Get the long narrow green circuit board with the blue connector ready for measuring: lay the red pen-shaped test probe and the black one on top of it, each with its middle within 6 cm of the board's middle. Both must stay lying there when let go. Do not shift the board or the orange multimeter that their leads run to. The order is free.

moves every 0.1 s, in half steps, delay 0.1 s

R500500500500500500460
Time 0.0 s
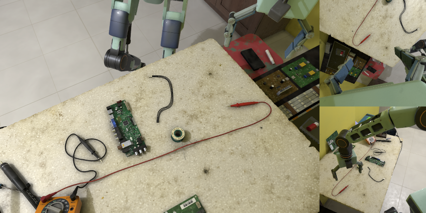C562 R562601346500600500404500528138e516488407

R503512495500514500460
R508532488500534500460
R512548486500548500460
R513554484500556500460
R513552482500558500460
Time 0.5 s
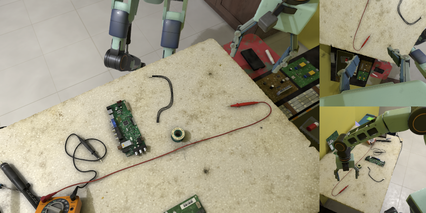C562 R564610343500600500418500558088e521493403

R513552482500558500460
R513554482498558499460
R513552484497556501471
R510554485497558501500
R510556485498558499500
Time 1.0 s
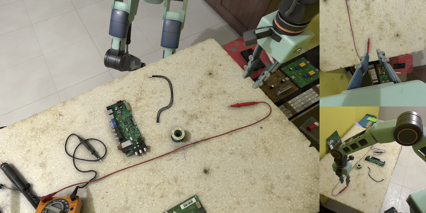C562 R567623339500600500455500590030e529502400

R509556487498546499500
R506558492500528500500
R504550496500514500500
R501538498
R500524500
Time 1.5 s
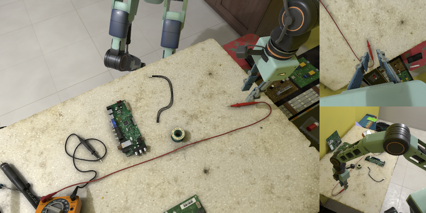C562 R569638336499600501485499599030e535513396

hold
hold
hold
hold
R503502499500500500496
R509510496
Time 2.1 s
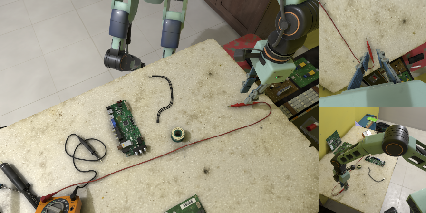C562 R569640336500600500485500599029e536515396

R514518489500502500500
R516528490
R513532491
R509528496498502499500
R503520499
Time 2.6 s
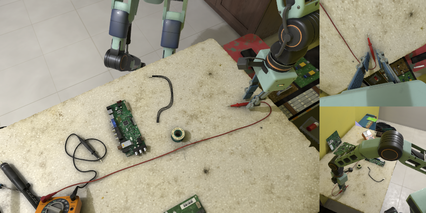C562 R572647334500600500486500599026e538522394

R500510500
hold
hold
hold
R500500500500500500474
hold
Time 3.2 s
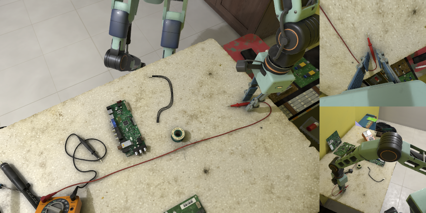C562 R572648334500600500486500599025e539522393

hold
hold
hold
hold
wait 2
R500478500
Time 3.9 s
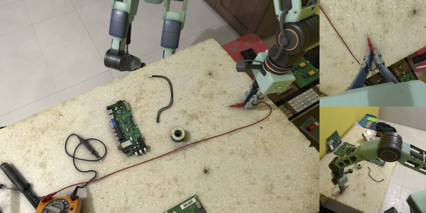C562 R572648334500600500486500599009e539522393

R497456501
R489440499500494500500
R477438497502486501500
R464450495502476501500
R455468495502466501500
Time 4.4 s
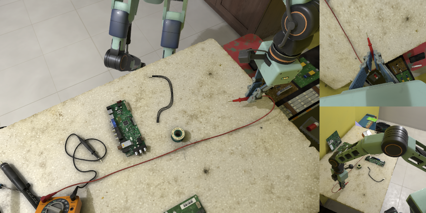C562 R570637334500600499482501598009e535514396

R451486495502462501500
R447496494500462500500
R447500494500462500500
R446500495502462501500
R446500495502460501500
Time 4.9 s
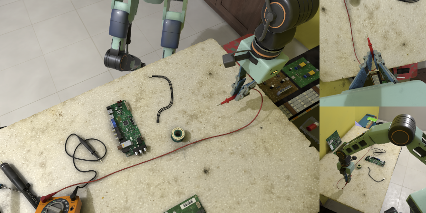C562 R555632332500600500446500584009e524506393

R447502494500462500500
R445502493500462500500
R446502495502462501500
R447502494502462501500
R447502494500462500500
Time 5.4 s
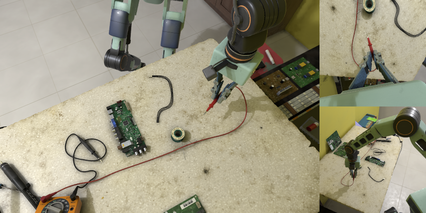C562 R542633330500600500422500562009e515504390

R447500494500462500500
R446500495500462500500
R445502493500462500500
R446502495501462498500
R446502495502462501500
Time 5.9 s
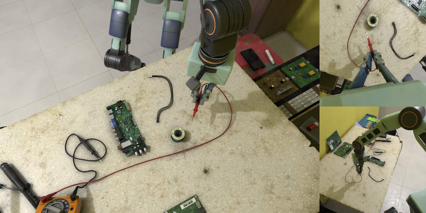C562 R526633328500600500404500527009e502501387

R446502495502462501500
R447502494500462500500
R445502493500462500500
R447500494500462500500
R445502494500462500500
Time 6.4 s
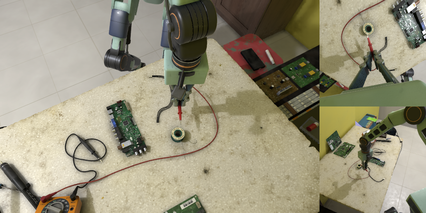C562 R513634327500600500400500495009e493501385

R446502495500462500500
R445502494500464500500
R435502492500470500500
R420502491500480500500
R407504489500490500500
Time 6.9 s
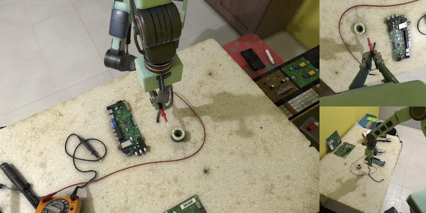C562 R494634325500600500409500460009e477501384

R404506490
R415514491
R437522493
R462528496
R485528499
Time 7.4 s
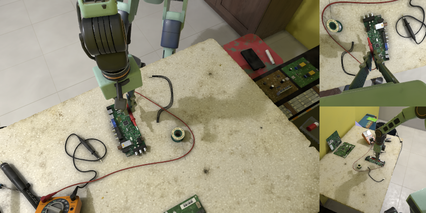C562 R474637322500600500410500457009e467504383

R496516498
R500506500
hold
hold
hold
R502510496
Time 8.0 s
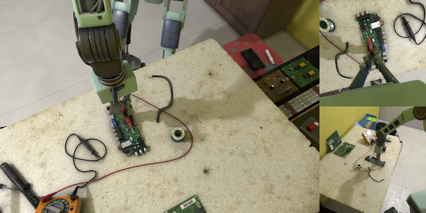C562 R472641322500600500409500458009e466507382

R501522494
R499524493
R500518496
R500510496
hold
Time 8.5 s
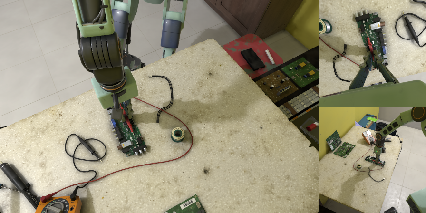C562 R472646321500600500409500458009e466510380

R500500500
hold
R500500500500500500518
hold
hold
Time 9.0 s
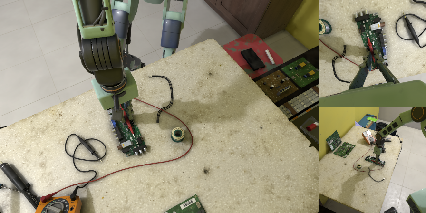C562 R472646321500600500409500458021e467511379

hold
hold
hold
R500484500
R498466499
R492450494500490500500
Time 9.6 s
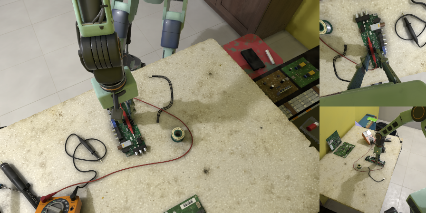C562 R472644321500600500409500457027e466510380

R481446484501480498500
R461456467501474498500
R444476452500470500500
R437492448502468501500
R436494445500466500500
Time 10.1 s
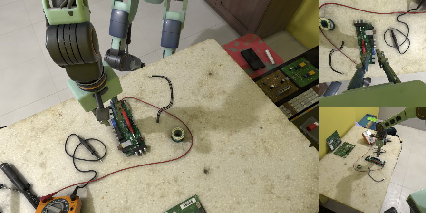C562 R463633313500600500421500439027e461508382

R438494446500470500500
R440496450500474500500
R450504457498484499500
R461512467
R479518480
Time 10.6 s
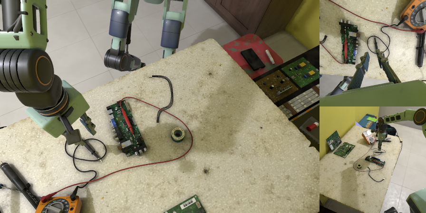C562 R446633299501600500436501423027e452524377

R493522492
R498514499
R498504499499500502500
hold
hold
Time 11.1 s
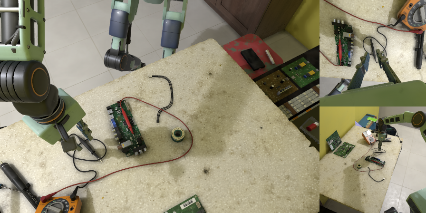C562 R445636298500600500436500423027e452527376

hold
R501516498500502500500
R500530496500506500500
R500540496500506500500
R499542497500506500500
R499534497
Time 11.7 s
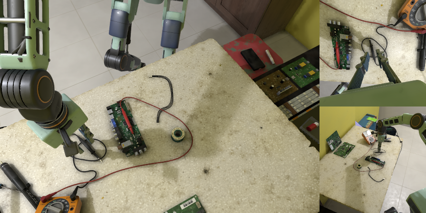C562 R445643297500600500433500425027e452533374

R500524500500504500500
R500512500
hold
R500500500
hold
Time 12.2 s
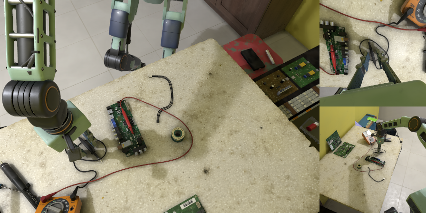C562 R445647297500600500432500427027e452535373

R500500500500500500473
R500500500
hold
hold
hold
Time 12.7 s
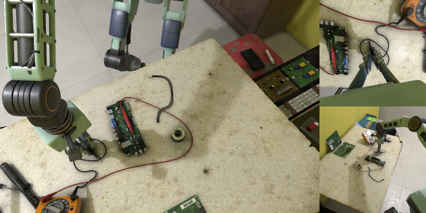C562 R445647297500600500432500427009e452535373

hold
hold
hold
R488498510
R476496521
R466496532
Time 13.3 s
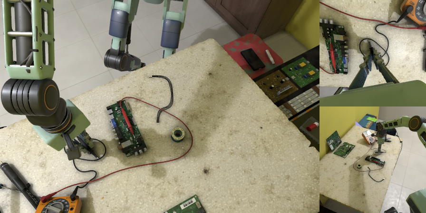C562 R443647298500600500432500427009e452534374

R465496534500500500500
R474488525
R487476516
R509468513
R529464514500502500500e506460514
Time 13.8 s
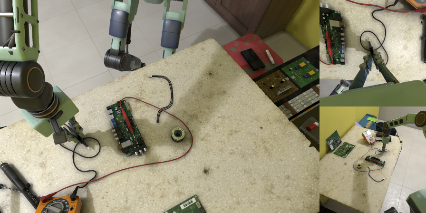C562 R437643305500600500432500427009e447527378

R550468521500514500500e519454512
R565478526502528501500e531452509
R575488529502534501500e540456505
R574496531501532498500e543462504
R574502531501532498500e544470502
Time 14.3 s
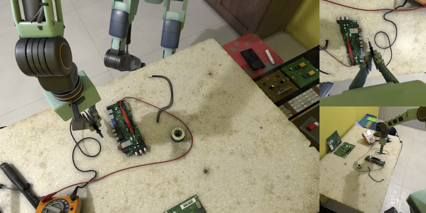C562 R455637312500600499417500445009e456512381

R571504529502530501500
R554516523502518501500
R533530514500506500500
R517534506
R506524501
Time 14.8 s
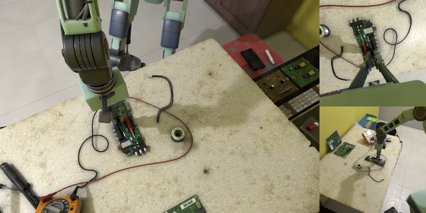C562 R467642317500600500409500458009e463510380

R500512500
R498504499
hold
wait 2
R500500500500500500510
R500500500500500500508
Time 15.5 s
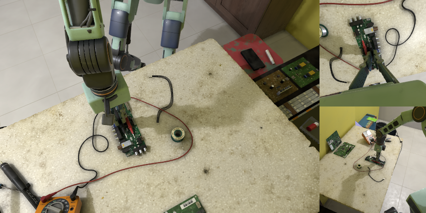C562 R468644317500600500410500457009e463512379

hold
hold
R499490502
R499472502
R496450507
